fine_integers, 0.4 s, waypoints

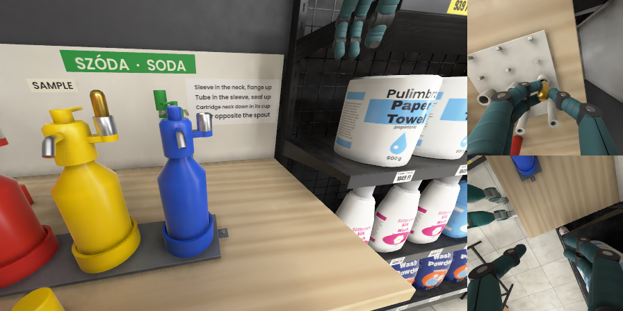R 497 -193 366, 0 1 -100, 98 -18 0, 59, tips 0 -39 145, 12 38 147, -12 37 147. L 382 685 80, -1 1 -100, 15 99 1, 8, tips 0 13 145, 12 -12 146, -12 -12 146. Base. Camera 201 -1 301, 93 -1 -37, -1 -100 0
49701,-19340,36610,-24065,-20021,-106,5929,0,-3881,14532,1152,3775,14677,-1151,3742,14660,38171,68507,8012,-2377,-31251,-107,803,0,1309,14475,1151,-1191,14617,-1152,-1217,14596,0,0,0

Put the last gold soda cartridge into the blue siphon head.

49677,-19358,36616,-24066,-20020,-112,5970,0,-3878,14538,1152,3725,14659,-1152,3776,14663,40541,65632,12539,-2377,-31242,-98,0,0,309,14075,1152,-518,14388,-1152,-439,14315,-3,-15,3
